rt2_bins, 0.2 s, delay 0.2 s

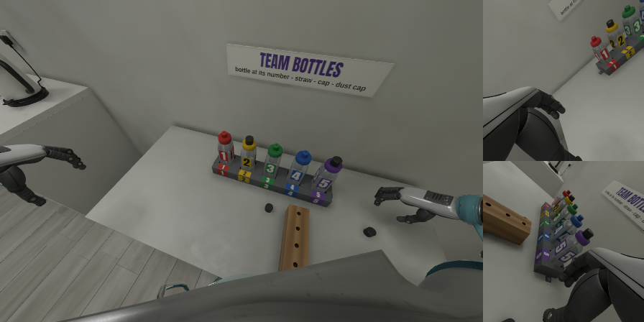R 229 -481 154, 11 -1 -99, 86 50 9, 49, tips 15 15 124, 21 79 125, 4 79 126. L 397 373 293, 0 0 -100, -90 43 0, 85, tips 15 3 124, 21 -97 125, 4 -97 125. Base. Camera 127 -13 621, 61 -11 -78, -18 -98 0

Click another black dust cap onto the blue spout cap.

0 123 126 98 130 134 128 125 128 128 128 128 128 128 128 128 128 128 128 128 128 128 128 31 128 128 128 128 128 128 128 128 128 128 128 128
